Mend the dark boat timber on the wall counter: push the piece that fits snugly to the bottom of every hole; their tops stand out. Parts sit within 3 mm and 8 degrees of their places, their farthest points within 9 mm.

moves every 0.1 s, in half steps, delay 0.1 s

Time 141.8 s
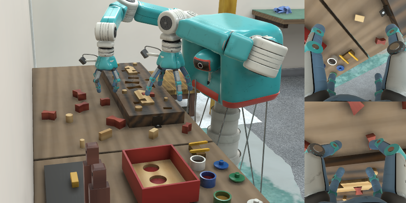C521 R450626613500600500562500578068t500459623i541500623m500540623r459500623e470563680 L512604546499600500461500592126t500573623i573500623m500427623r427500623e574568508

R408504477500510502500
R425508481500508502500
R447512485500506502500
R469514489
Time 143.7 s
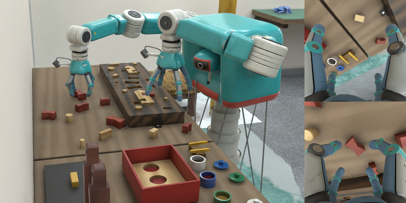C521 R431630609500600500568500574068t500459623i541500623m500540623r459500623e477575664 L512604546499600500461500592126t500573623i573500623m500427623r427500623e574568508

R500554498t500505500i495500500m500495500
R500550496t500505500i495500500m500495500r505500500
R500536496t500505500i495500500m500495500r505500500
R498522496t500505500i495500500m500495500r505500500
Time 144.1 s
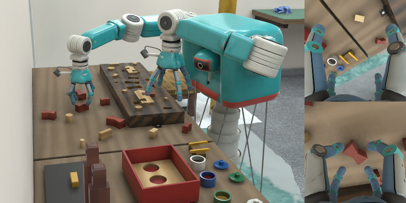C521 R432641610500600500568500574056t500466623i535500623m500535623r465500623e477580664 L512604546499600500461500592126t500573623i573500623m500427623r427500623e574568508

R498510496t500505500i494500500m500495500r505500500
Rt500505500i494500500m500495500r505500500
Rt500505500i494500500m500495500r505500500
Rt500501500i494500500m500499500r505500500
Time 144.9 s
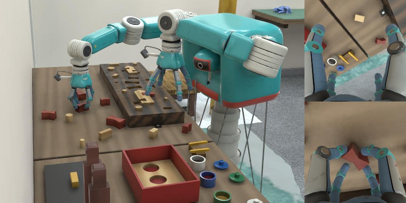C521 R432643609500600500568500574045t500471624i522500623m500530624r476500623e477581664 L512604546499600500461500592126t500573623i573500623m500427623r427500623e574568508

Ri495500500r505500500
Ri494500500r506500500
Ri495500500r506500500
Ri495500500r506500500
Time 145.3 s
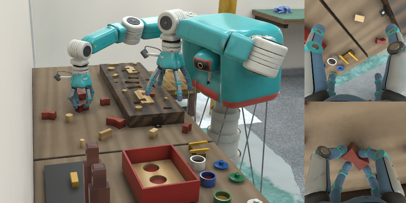C521 R432643609500600500568500574045t500471624i516500623m500530624r482500624e477581664 L512604546499600500461500592126t500573623i573500623m500427623r427500623e574568508

Ri494500500r506500500
Ri499500500r506500500
Rr506500499
Rt500514494i480500488m500480492r518500488
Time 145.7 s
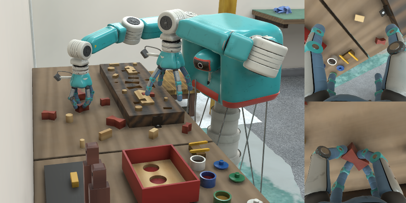C521 R432642609500600500568500574045t500471624i514500624m500530624r488500624e477581664 L512604546499600500461500592126t500573623i573500623m500427623r427500623e574568508

Rt500524488i467500475m500466482r530500476
Rt500526486i464500471m500465479r532500473
R500496498t500525488i466500473m500466481r531500475
R500480498
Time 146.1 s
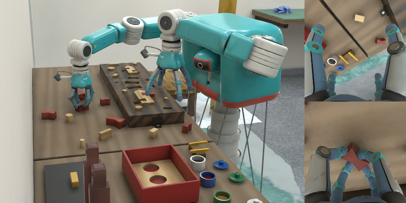C521 R432642610500600500568500574040t500474622i512500623m500527622r490500622e477581664 L512604546499600500461500592126t500573623i573500623m500427623r427500623e574568508

R500458496
R507434495500504500500
R521422494500506500500
R551428493500514500500
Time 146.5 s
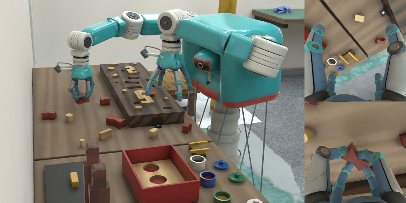C521 R434630609500600500569500572040t500474622i512500623m500527622r490500622e476573667 L512604546499600500461500592126t500573623i573500623m500427623r427500623e574568508

R579444491500522500500
R597466491500528500500e483436557
R605484490500530500500m501466482
R610496488500530500500m501466482
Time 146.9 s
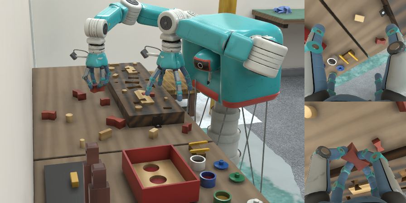C521 R453622608500600500582501558040t500474622i512500623m500527622r490500622e474560674 L512604546499600500461500592126t500573623i573500623m500427623r427500623e574568508

R610500488500530500500m501466482
R610500488500530498500m501466481
R605498490500530498500m501466481
R591500490500526500500t500525487m501466481
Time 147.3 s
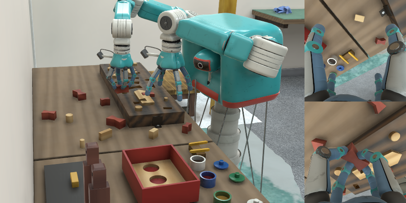C521 R476621606500600500592500539040t500474622i512500623m500527622r490500622e476553674 L512604546500600500460500592126t500573623i573500623m500427623r427500623e574568508

R571500491502520500500m501466481
R549500493502514500500m501466481
R531500495500508500500m502466482
R514500497m502466482
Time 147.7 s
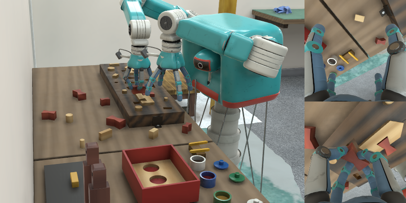C521 R487621605500600500596500528040t500474622i512500623m500527622r490500622e479550671 L512604546499600500461500592126t500573623i573500623m500427623r427500623e574568508

Rm502466481
Rm502466481
Rm502466481
Rm502466481
Rm502466481
Rm502466481
R502502498m502466481
Rm502466481
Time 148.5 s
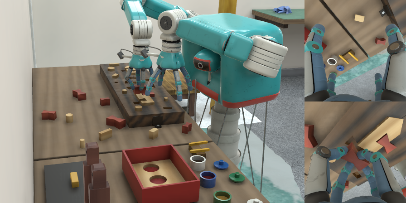C521 R488622605500600500596500528040t500474622i512500623m500527622r490500622e479550671 L512604546499600500461500592126t500573623i573500623m500427623r427500623e574568508

R502500498m502466481
Rm502466481
Rm502466481
R500510498496500502500m503466481
R500530498485500507500m503466481
R502536498483500508500m503466481
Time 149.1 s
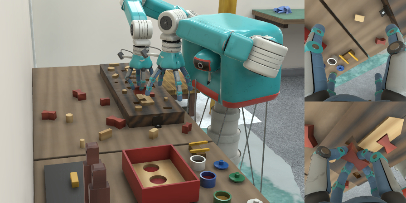C521 R488623605499600498596502528040t500474622i512500623m500527622r490500622e478550673 L512604546499600500461500592126t500573623i573500623m500427623r427500623e574568508

R502528498m503466481
R504514498i466499472m503466481r530499476
R506506503i466499472m503466481r530499476
R506502505502500498500i466499473m503466481r530499476
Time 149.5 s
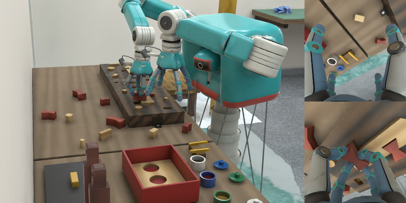C521 R488628605496600492596506528040t500474622i512500623m500527622r490500622e477551674 L512604546499600500461500592126t500573623i573500623m500427623r427500623e574568508

R504502502504500498500i466499473m503466481r530499476
R504504500508500497500i466499472m503466481r530499476
R502506498511500495500t500528485i463499468m503463477r533499471
R502508498509500495500t500531482i461499462m503459473r536499466
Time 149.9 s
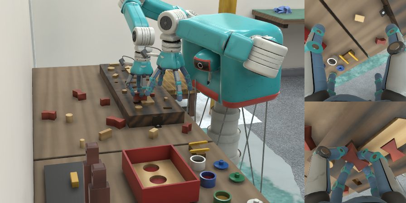C521 R488628606498600495596504528040t500474622i512500623m500527622r490500622e477552672 L512604546499600500461500592126t500573623i573500623m500427623r427500623e574568508

R502510496505500494500t500533479i458499457m503457468r538499461
R503512494m503457469r538499462
R501514492502500498500m503457469r538499462
R501514494502500498500i459499457m503457469r538499462
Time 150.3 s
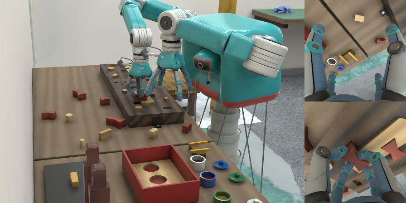C521 R488630605501600498596500528040t500474622i512500623m500527622r490500622e477554671 L512604547499600500461500592126t500573623i573500623m500427623r427500623e574568508

R503514494m503457469r538499462
R502514496502498500500i459499458m503457469r538499462
R502512498504498500500i459499458m503457469r538499462
R502512500506500503500i459499458m503457469r538499462
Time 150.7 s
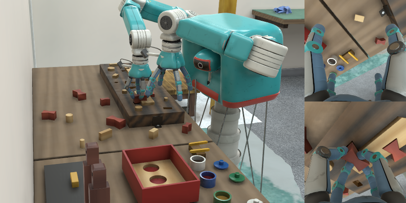C521 R488630605501600499596499528040t500474622i512500623m500527622r490500622e478555670 L512604547499600500461500592126t500573623i573500623m500427623r427500623e574568508

R502512498508500503500i459499458m503457469
R502512498510500503500i459499458m503457469
R502512498510500503500i459499458m503457469r538499463
R502514496i459499458m503457469r538499463
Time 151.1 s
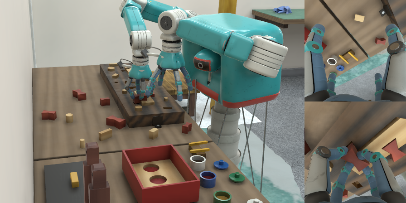C521 R488631605500600505596499528040t500474622i512500623m500527622r490500622e479556668 L512604546499600500461500592126t500573623i573500623m500427623r427500623e574568508

R502516498500500500500i459499458m503457469r538499463
R502518498496500500500i459499458m503457469r538499463
R502520498i459499458m503457470r538499463
R502518496i459499458m503457469r538499463
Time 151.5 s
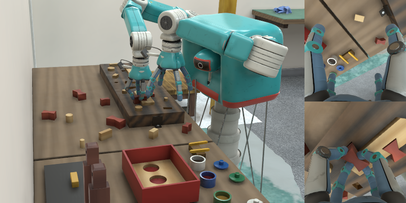C521 R488632605500600503596499528040t500474622i512500623m500527622r490500622e479556668 L512604547499600500461500592126t500573623i573500623m500427623r427500623e574568508

Ri459499458m503457469r538499463
Ri459499458m503457469r537499463
Ri459499458m503457470r537499464
Ri459499458m503457470r537499464
R502510498t500518492i474499483m502475489r523499485
R502504498t500501500i499500500m500499500r501500500
R502500498t500499500i501500500m500501500r499500500
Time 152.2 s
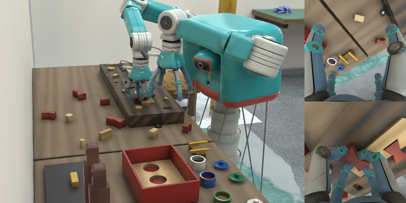C521 R488632605500600503596499528042t500473622i513500623m500528622r489500623e479556668 L512604547499600500461500592126t500573623i573500623m500427623r427500623e574568508

Rt500498500i502500500m500502500r498500500
Rt500497499i502500499m500502499r497500499
Rt500492500i511500499m500507500r488500500
R500494498t500490500i521500499m500509500r476500499
R500484498t500495501i518500500m500505501r476500500
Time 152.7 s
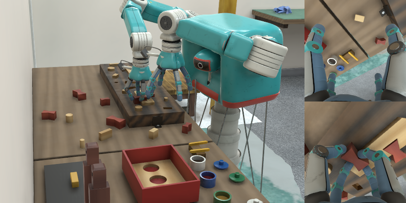C521 R488632605500600504596499528053t500466622i520500623m500533622r482500622e479556668 L512604546499600500461500592126t500573623i573500623m500427623r427500623e574568508

R500476496t500500501i511500500m500500501r485500500
R502476496t500504501m500497501r496500501
R502482496t500504500r501500501
R502492498r502500501
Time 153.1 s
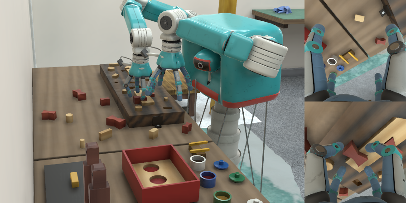C521 R488627605500600503596499528056t500465624i534500623m500535623r464500623e479553669 L512604546499600500461500592126t500573623i573500623m500427623r427500623e574568508

hold
Rr501500500
hold
R500502498498494500500t500505500i496500501m500494500r505500500
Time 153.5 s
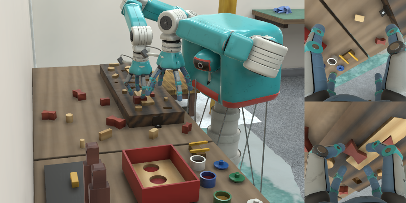C521 R488627605500600504596499528054t500467623i534500623m500534623r466500623e479553669 L512604546499600500461500592126t500573623i573500623m500427623r427500623e574568508

R500502498494482499500
R502500498494472499500t500505500i495500500m500494500r505500500
R502500498496470500500t500505500i494500500m500494500r505500500
R502500498498470500500t500505500i494500500m500494500r505500500
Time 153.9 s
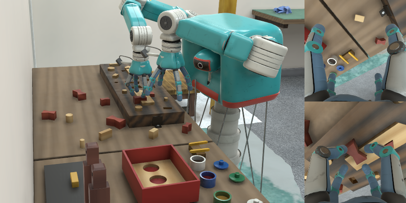C521 R488627605500600500590500544041t500473623i529500623m500527624r471500623e478554671 L512604546499600500461500592126t500573623i573500623m500427623r427500623e574568508

R500502498500470500500t500505500i494500500m500494500r505500500
R500502498500470500500t500505500i494500500m500494500r505500500
R502502498500472500500t500505500i494500500m500494500r505500500
R502500500500472500500t500505500i494500500m500494500r505500500
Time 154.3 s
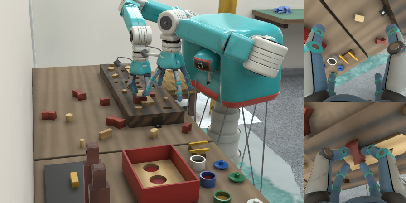C521 R488627605500600500578500563027t500479623i522500624m500520624r477500623e477556671 L512604546499600500461500592126t500573623i573500623m500427623r427500623e574568508

R502500500502470500500t500505500i494500500m500494500r505500500
R502500498502470500500t500505500i494500500m500494500r505500500
R502502496500470500500t500505500i494500500m500493500r506500500
R500502498500470500500t500505500i494500500m500493500r506500500
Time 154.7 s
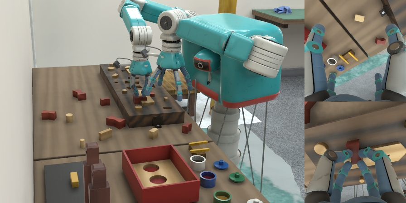C521 R488627605500600500562500578015t500485623i515500624m500513624r483500623e476557671 L512604546499600500461500592126t500573623i573500623m500427623r427500623e574568508

R500500500500472500500t500505500i494500499m500493499r506500500
R502504498500478500500t500505500i493500499m500493499r506500500
R502512498t500505499i494500499m500493499r506500499
R502518498t500505500i495500500r506500500
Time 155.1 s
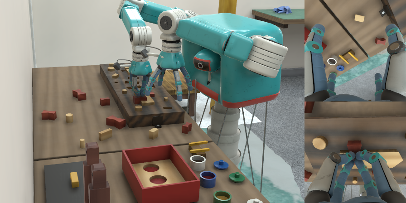C521 R487628605500600500549500587001t500491623i509500624m500506624r489500624e476558672 L512604546499600500461500592126t500573623i573500623m500427623r427500623e574568508

R502518498t500505500i494500499r506500499
R502524496500500500500t500505500i494500499r506500499
R500528496t500503499i495500498m500495498r505500498
R500528498t500516489i476500484m500477484r523500485
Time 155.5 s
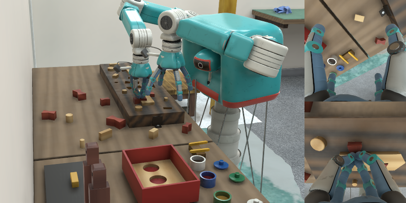C521 R488630605500600500549500587000t500494625i508500625m500506624r491500624e475559671 L512604547499600500461500592126t500573623i573500623m500427623r427500623e574568508

R502528498t500527478i462500466m500463465r537500467
R502526498t500532470i457500452m500458451r542500453
Rt500529475i460500459m500455460r539500460
Rt500527477i463500463m500457464r537500464
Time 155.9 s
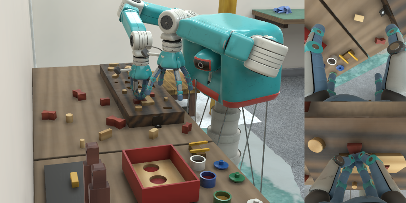C521 R488631605500600499549501587000t500496623i506500623m500503624r494500623e475560671 L512604547499600500461500592126t500573623i573500623m500427623r427500623e574568508

Rt500526478i463500464m500458465r536500465
Rt500523482i467500471m500462470r533500472
R494514499t500520485i471500476m500467474r529500476
R486486505502498500500t500503494i489500490m500488489r510500490
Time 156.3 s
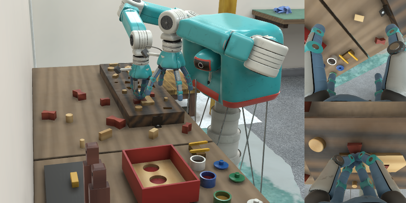C521 R488631605500600499549500587000t500495623i506500623m500503626r494500623e475560671 L512604547499600500461500592126t500573623i573500623m500427623r427500623e574568508

R462470517502496500500t500483500i514500499m500515497r486500499
R437470526500494500500t500477500i524500500m500527497r477500500
R416486536500492500500t500479501e470496567
R404496543500488500500t500488500i514500501e469502571
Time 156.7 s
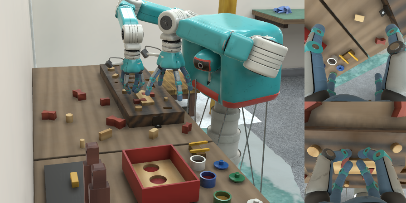C521 R475626611500600500545500589034t500474623i524500623m500522623r476500623e472558679 L512604547499600500461500592126t500573623i573500623m500427623r427500623e574568508

R397500545500488500500t500496500e471508570
R397504547500488500500
R410510540500490500500m500501500
R429520532500492502500
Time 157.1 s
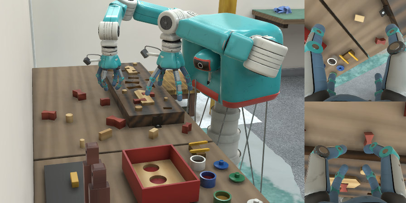C521 R453627621501600500537500593046t500470623i530500623m500530623r470500623e468561688 L512604547499600500461500592126t500573623i573500623m500427623r427500623e574568508

R454526520500494502500
R477524510
R494516501
R500508498
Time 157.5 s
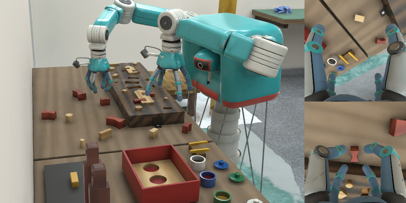C521 R446632624500600500534500594046t500470623i530500623m500530623r470500623e466565690 L512604546499600500461500592126t500573623i573500623m500427623r427500623e574568508

hold
hold
R510518499500498500500t500503500i496500500m500497500r504500500
R518538500t500511500i488500500m500489500r512500500
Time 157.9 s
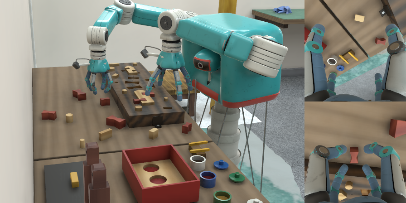C521 R448635624500600500534500594043t500472623i528500623m500528623r472500623e466565690 L512604546499600500461500592126t500573623i573500623m500427623r427500623e574568508

R516546501t500511500i488500500m500489500
R512540501t500511500i488500500m500488500r512500500
R506530499t500504499i493500498m500494498r507500498
R502518498t500514493i478500488m500479489r522500488
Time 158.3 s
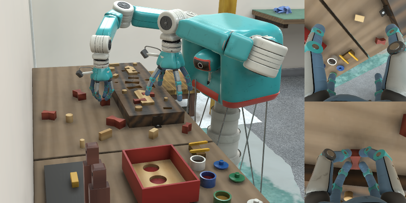C521 R449642624500600500534500594021t500483623i516500623m500517623r483500623e465569690 L512604546499600500461500592126t500573623i573500623m500427623r427500623e574568508

R502510498t500502500i496500499m500497499r504500499
Rt500511495i483500491m500481491r519500490
R502504498502500500500t500521486i469500477m500467476r533500475
Rt500526479i464500466m500461465r539500464
